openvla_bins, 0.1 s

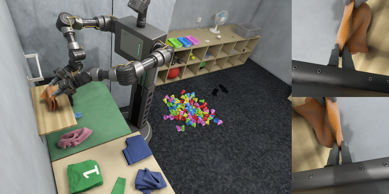R -621 -80 1216, -74 67 -8, -34 -47 -81, 7. L -573 -13 1158, -87 48 9, 34 47 82, 9. Base. Camera 2058, 15 -71 -69

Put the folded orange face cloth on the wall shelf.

132 129 132 128 128 128 12 132 129 132 128 128 128 10 128 128 128
